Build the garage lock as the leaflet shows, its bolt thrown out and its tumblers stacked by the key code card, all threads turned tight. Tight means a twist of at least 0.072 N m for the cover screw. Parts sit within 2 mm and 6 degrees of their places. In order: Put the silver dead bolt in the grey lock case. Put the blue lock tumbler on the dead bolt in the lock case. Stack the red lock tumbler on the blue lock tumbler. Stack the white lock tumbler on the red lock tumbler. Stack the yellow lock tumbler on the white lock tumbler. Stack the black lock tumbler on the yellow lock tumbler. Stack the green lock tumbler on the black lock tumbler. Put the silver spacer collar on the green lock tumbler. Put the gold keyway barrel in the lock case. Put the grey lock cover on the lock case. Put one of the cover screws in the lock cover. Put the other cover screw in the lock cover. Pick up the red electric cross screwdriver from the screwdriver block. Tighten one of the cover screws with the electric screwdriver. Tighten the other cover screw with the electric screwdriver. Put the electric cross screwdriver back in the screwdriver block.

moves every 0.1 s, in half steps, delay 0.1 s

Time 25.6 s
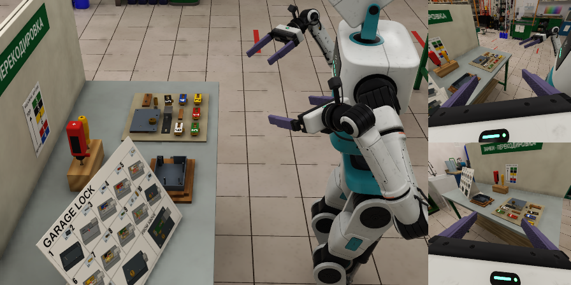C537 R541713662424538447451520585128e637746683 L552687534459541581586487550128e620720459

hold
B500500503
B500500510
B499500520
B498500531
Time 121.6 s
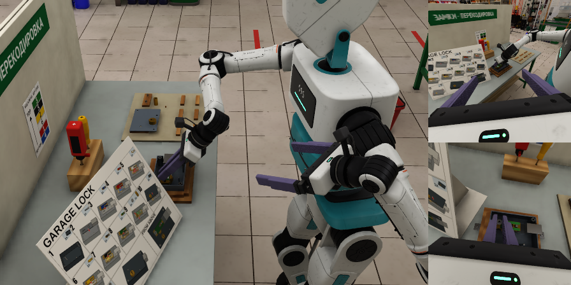C537 R457753541437577502503500600015e499695614 L535687475437541566567487573128e622720424

R500508500
R500510500
R500510500
R500510500
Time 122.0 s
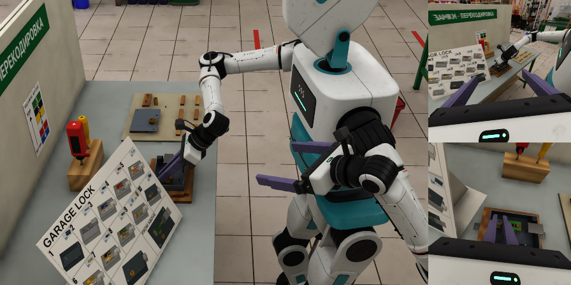C537 R457755541436577502503500600015e499696614 L535687475437541566567487573128e622720424

R500508500
R500506500
hold
hold
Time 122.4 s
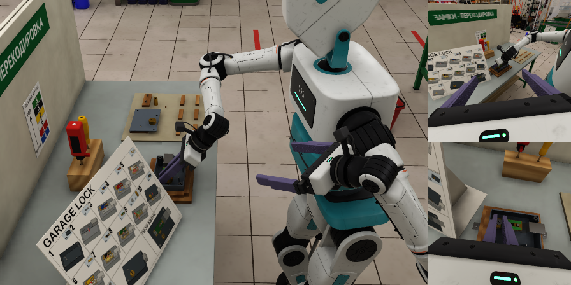C537 R457756541436577502503500600015e499696614 L535687475437541566567487573128e622720424

R500500500500500500510
hold
hold
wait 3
R500492500
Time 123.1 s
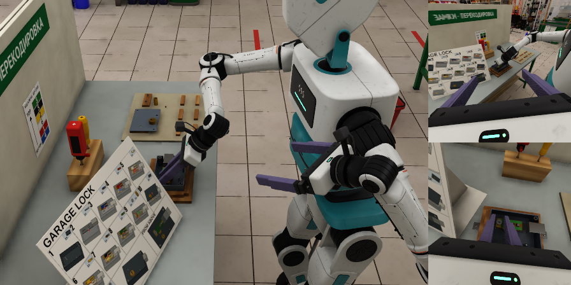C537 R457756541436577502503500600025e499696614 L535687475437541566567487573128e622720424

R500480502e496480502
R499466512e497476514
R501456526500500500509e501476526
R501462552500502500500
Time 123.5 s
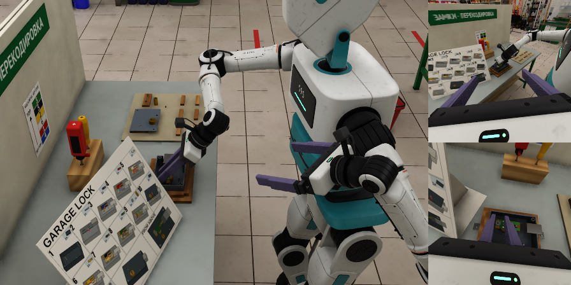C537 R457751543436577502503500600025e499692617 L535687475437541566567487573128e622720424

R500474576500504500500
R499490594500506500500
R499498604500508500500
R499504606502508500500
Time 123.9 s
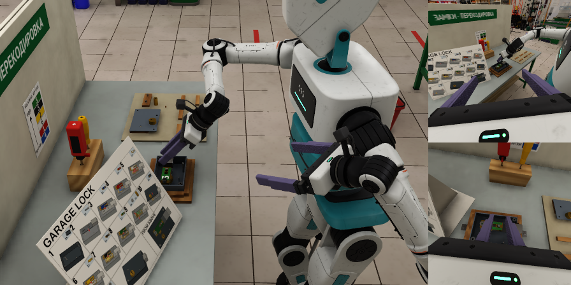C537 R458746563436577504507500600034e505690635 L535687475437541566567487573128e622720424

R497504606502508500500e546488584
R495504608500508500500e556488585
R495504608500508500500e562488581
R495506608500510500500e564488573
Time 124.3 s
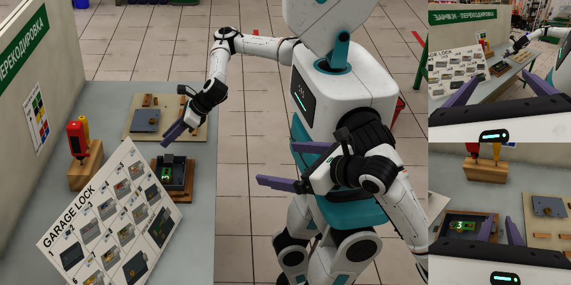C537 R457746584436577508512500599034e517688654 L535687475437541566567487573128e622720424

R491504608500508500500
R489504606500508500500
R489504606502508500500
R487504605502508500500
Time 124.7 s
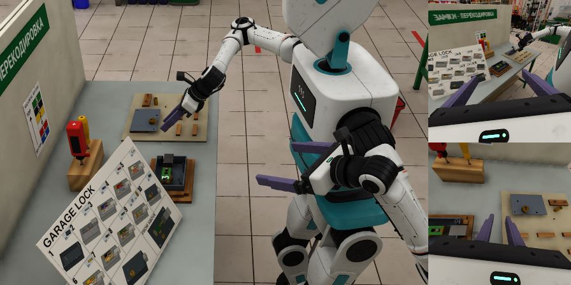C537 R455748608437577512518500598034e533686668 L535687475437541566567487573128e622720424

R483504607500508500500
R481504607500508500500
R479504605500508500500
R475502603500508500500
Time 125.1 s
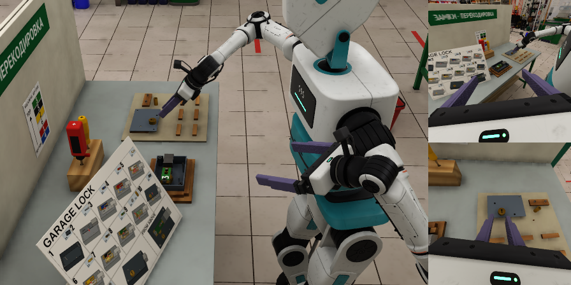C537 R452749631438577516524500597034e546684675 L535687475437541566567487573128e622720424

R471502603500508500500
R469504601500508500500
R467506596500508500500
R468508584502506502500
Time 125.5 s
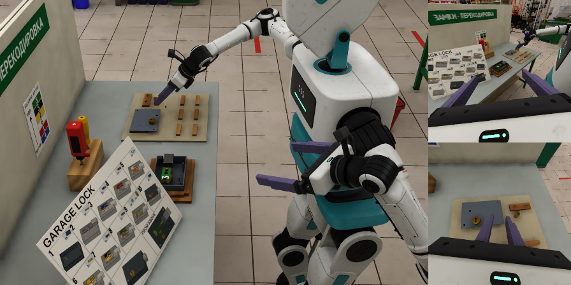C537 R444750657439577519531500595034e551683676 L535687475437541566567487573128e622720424

R472510571502504502500
R482510549
R489508527
R493504512
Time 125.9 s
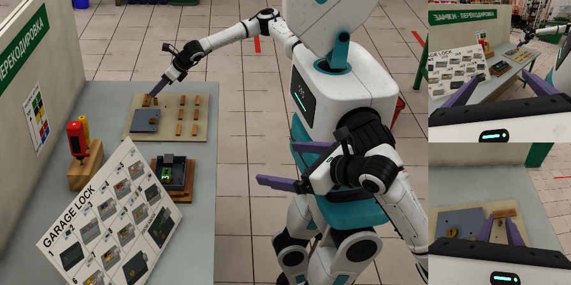C537 R440752668439577521532500595034e551683676 L535687475437541566567487573128e622720423

hold
hold
hold
R500510498
R500522498
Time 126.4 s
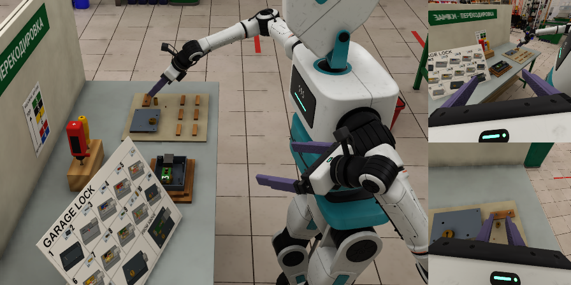C537 R440753668439576521532500595034e551683676 L535687475437541566567487573128e622720423

R500528498
R502530500e490498499
R500524500
R498512500
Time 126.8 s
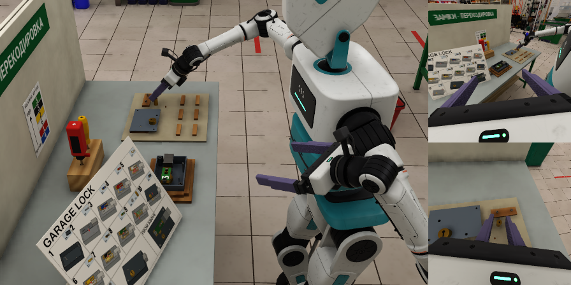C537 R439758668439576521532500595034e549683676 L535687475437541566567487573128e622720424

R502508500
hold
R500500500
R500500500500502500466
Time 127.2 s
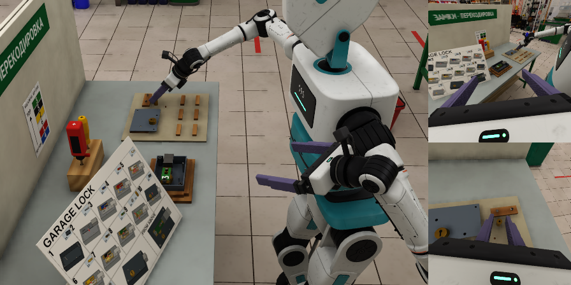C537 R440759668439576521532500595034e549684675 L535687475437541566567487573128e622720424

hold
hold
hold
hold
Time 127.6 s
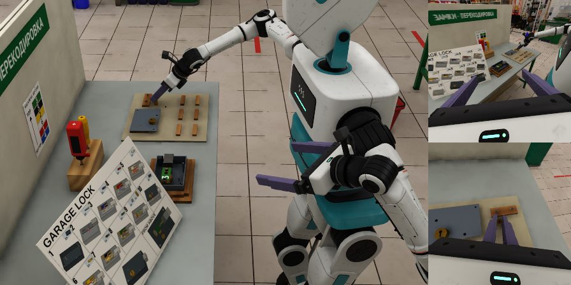C537 R440759668439576521533500594014e549684675 L535687475437541566567487573128e622720424

hold
R500494498
R500484498
R504466494
R513454485
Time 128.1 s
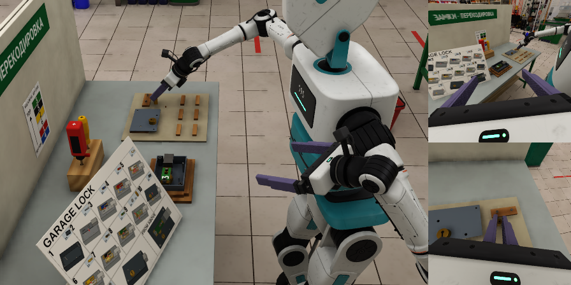C537 R440754667439576521533500594014e550683676 L535687475437541566567487573128e622720424

R524450469500498500500
R533456450
R539470432500496498500
R546484420500494498500
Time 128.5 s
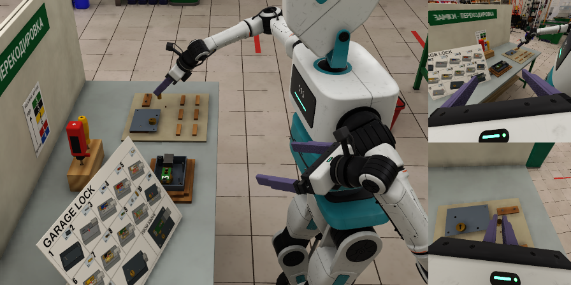C537 R447746657439576520531500595014e554681677 L535687475437541566567487573128e622720424

R546494412498492500500
R545500408498492500500
R541502404500492500500
R537502402500492500500
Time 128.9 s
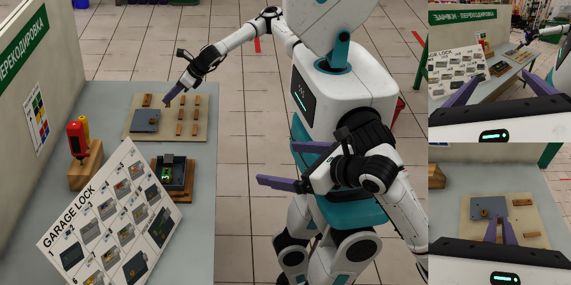C537 R457746637437576517525500597014e552682677 L535687475437541566567487573128e622720424

R531500401500492500500
R529500401500492498500e441508477
R525502399500494498500e429508468
R521500399500494500500e422510458
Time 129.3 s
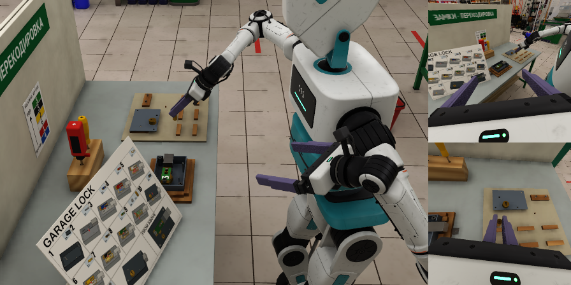C537 R463746612437576513520500598014e540684672 L535687475437541566567487573128e622720424

R519502397500492500500e420512452
R515500397500492500500
R513500397500492500500
R511500396498492500500
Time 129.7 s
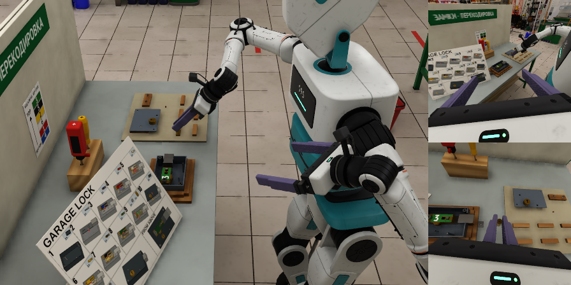C537 R466746592436576510514499599014e522687659 L535687475437541566567487573128e622720424

R509500396498492500500e430512418
R507500396500492500500e434508413
R505500396500492500500e443510407
R503500396498492500500e453510407
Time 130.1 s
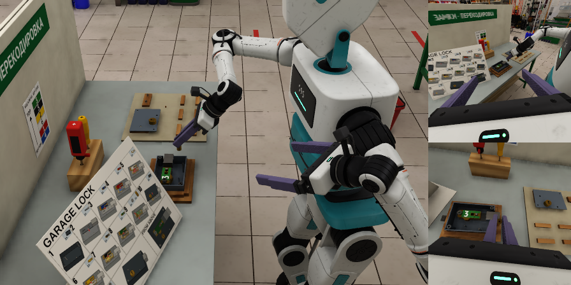C537 R468746569436576506509500600014e507690640 L535687475437541566567487573128e622720424

R503504402498492500500
R502508412500492500500
R501516432500494500500
R500524454
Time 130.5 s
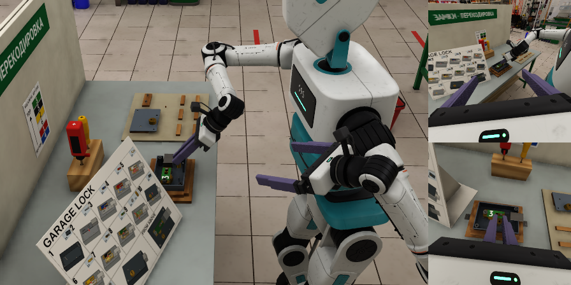C537 R468748550436576503504499600014e500693622 L535687475437541566567487573128e622720424

R499524474
R501518490498498502500
R500510498
hold
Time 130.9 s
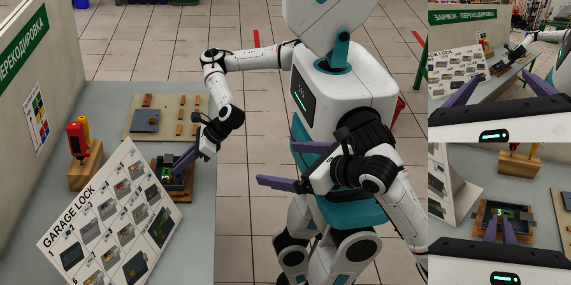C537 R468752546435576502503500600014e500695619 L535687475437541566567487573128e622720424

hold
hold
R502504502
R502508502
R500510500
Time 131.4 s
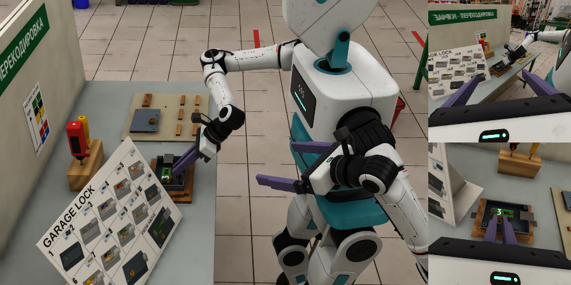C537 R468753546435576502503500600014e500696619 L535687475437541566567487573128e622720424

R500510500
R500510500
R500510500
R500510500
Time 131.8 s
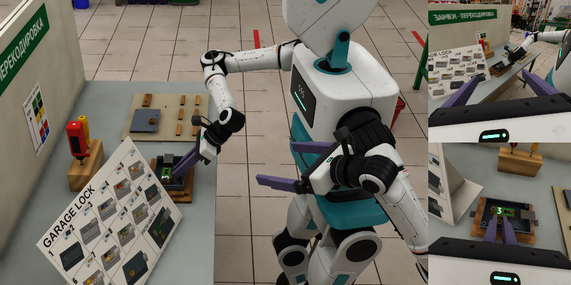C537 R468755546435576502503500600014e500697619 L535687475437541566567487573128e622720424

R500510500
R500510500
R500510500
hold
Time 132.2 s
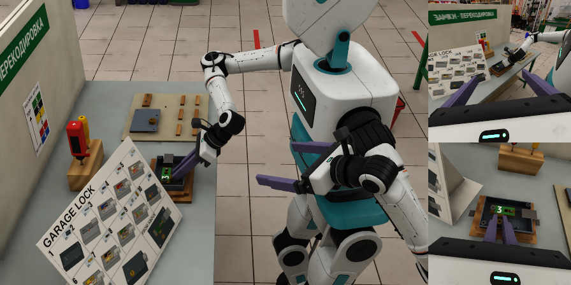C537 R468757546435576502503500600014e501698619 L535687475437541566567487573128e622720424

R500502500
hold
hold
R500500500502500500510
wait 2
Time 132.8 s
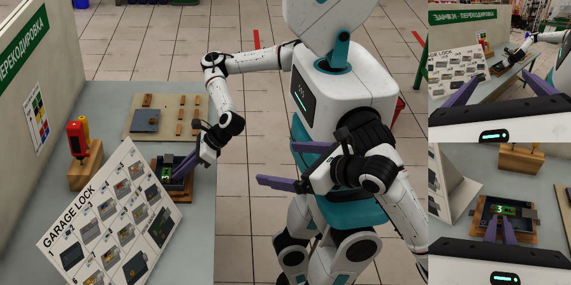C537 R468758546435576502503500600014e501698619 L535687475437541566567487573128e622720424

hold
hold
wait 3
R500492500
R500482502
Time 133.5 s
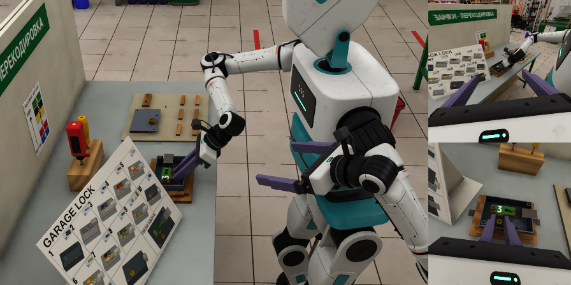C537 R468757546435576502503499600024e501698619 L535687475437541566567487573128e622720424

R500466506
R501456514500498498522e497468518
R500456532500494500500
R497466552500490500500
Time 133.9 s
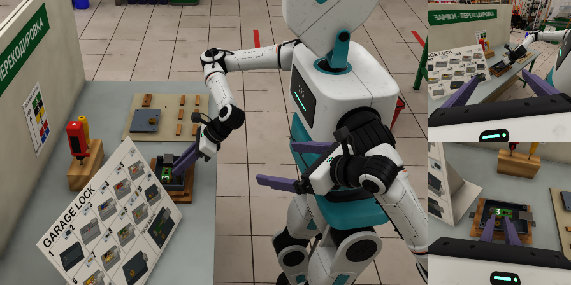C537 R468749549435576501502500600024e501693624 L535687475437541566567487573128e622720424

R496482572500482500500
R494494586500474500500
R493502594500470500500
R491504596500468500500
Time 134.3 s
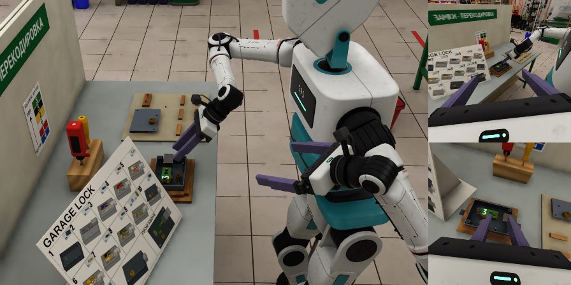C537 R467746565436576491486500599046e514688650 L535687475437541566567487573128e622720424

R489506594500466500500
R483506593500466498500
R477506593500468498500
R473506591498468500500
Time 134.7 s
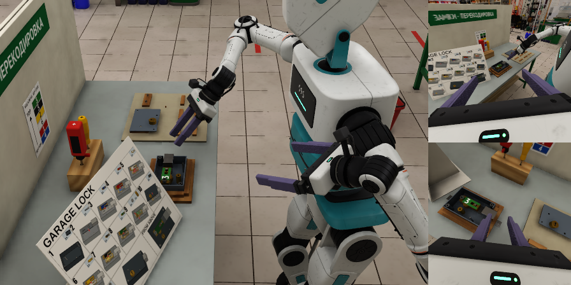C537 R464747586441577475462500592046e539684672 L535687475437541566567487573128e622720424

R472506587498468502500
R468504582500468502500
R462504576502470500500
R456504574500470500500
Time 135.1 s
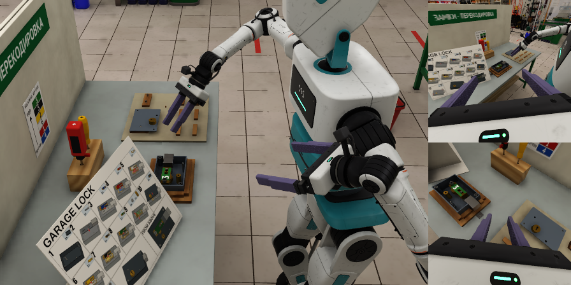C537 R458749606448576461441501581046e552682676 L535687475437541566567487573128e622720424

R452506572500470502500
R450508570500470502500
R451510560500476500500
R456512548500484502500e457504484
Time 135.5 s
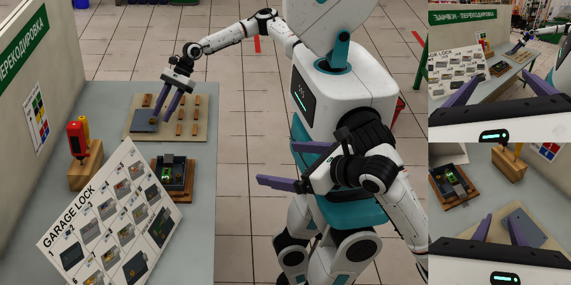C537 R447750622457576450425501566046e546683674 L535687475437541566567487573128e622720424

R468514534502492502500
R479510523
R489508511
R496502504500500500500
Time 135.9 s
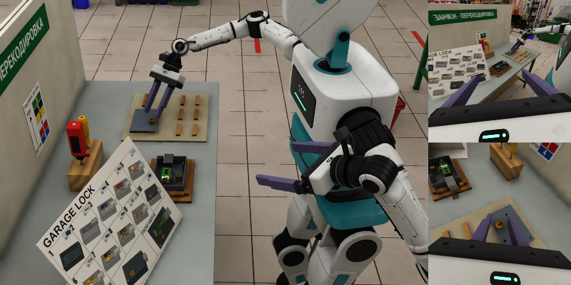C537 R441753628459575448421500562046e541684672 L535687475437541566567487573128e622720424

R500500500
hold
hold
R500506500
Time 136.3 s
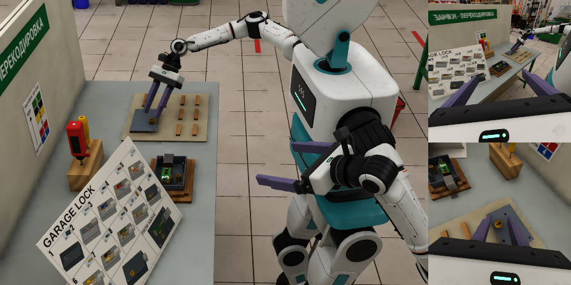C537 R441753628460575448421500562046e541684672 L535687475437541566567487573128e622720424

R500516500
R500524500
R498528498
R500526498
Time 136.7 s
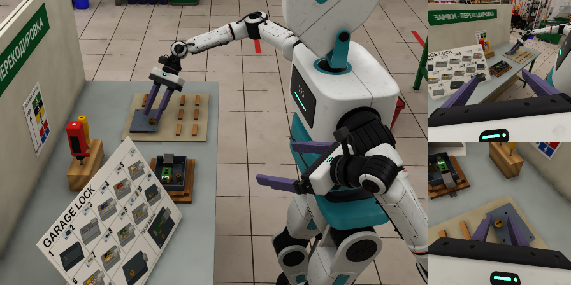C537 R441757628459575448421500562046e540685672 L535687475437541566567487573128e622720424

R500520500
R500512500
hold
hold
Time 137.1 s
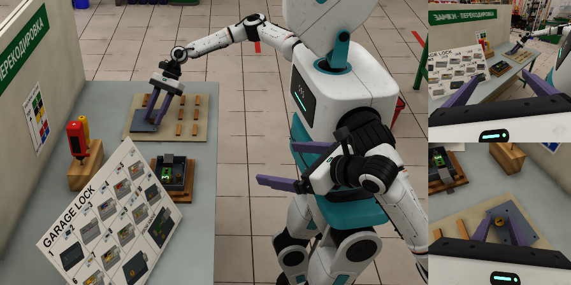C537 R441760628460575448421500562046e539686671 L535687475437541566567487573128e622720424

R500498502500500500460
R500498502500500500460
R500500500500500500460
R500500500500500500460
